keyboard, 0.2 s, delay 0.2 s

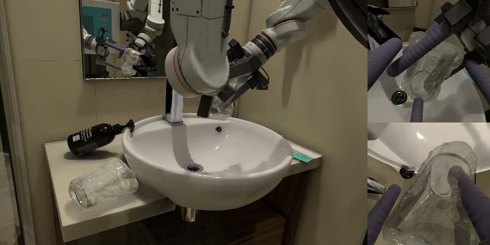R 80 143 696, -70 71 -7, 65 61 -46, 79. L 96 118 659, 29 28 91, 90 -40 -17, 102. Camera 361, 2 31 95, 100 -6 0

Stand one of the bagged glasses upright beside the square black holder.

R> d29 f4 w35 e6 l1 x9 L> a30 f7 s19 k5 e1 j4
